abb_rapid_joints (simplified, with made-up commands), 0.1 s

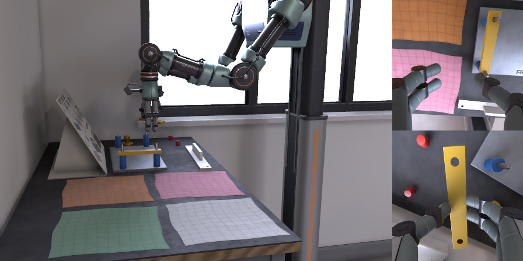R joints 18 0 86 0 -104 -34, 515 -238 122, 0 0 -100, 83 56 0, 18, tips 0 -17 145, 12 18 146, -12 18 146. L joints 29 0 79 0 -108 93, 566 237 177, 1 0 -100, 5 -100 0, 45, tips 0 32 145, 12 -31 147, -12 -30 146. Torso joints 856. Base. Camera 685 1587 426, -20 -96 -19, -98 20 1
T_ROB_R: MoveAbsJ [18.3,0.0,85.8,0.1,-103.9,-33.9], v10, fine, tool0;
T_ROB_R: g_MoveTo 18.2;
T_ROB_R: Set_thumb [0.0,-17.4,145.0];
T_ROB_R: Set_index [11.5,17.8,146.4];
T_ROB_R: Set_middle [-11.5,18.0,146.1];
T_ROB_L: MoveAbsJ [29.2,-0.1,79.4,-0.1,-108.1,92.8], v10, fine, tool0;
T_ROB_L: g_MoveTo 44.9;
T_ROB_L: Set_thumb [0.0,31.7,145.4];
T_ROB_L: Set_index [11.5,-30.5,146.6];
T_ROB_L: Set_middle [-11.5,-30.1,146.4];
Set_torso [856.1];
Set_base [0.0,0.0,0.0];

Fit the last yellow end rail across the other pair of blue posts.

T_ROB_R: MoveAbsJ [20.5,-1.2,83.4,-1.1,-103.8,-41.8], v100, fine, tool0;
T_ROB_R: g_MoveTo 3.5;
T_ROB_R: Set_thumb [0.0,2.3,136.0];
T_ROB_R: Set_index [11.5,-0.1,139.4];
T_ROB_R: Set_middle [-11.5,3.2,140.3];
T_ROB_L: MoveAbsJ [29.1,0.0,79.6,0.0,-108.1,92.8], v10, fine, tool0;
T_ROB_L: Set_thumb [0.0,32.1,144.9];
T_ROB_L: Set_index [11.5,-30.8,146.5];
T_ROB_L: Set_middle [-11.5,-30.1,146.3];
Set_base [0.1,0.1,0.0];
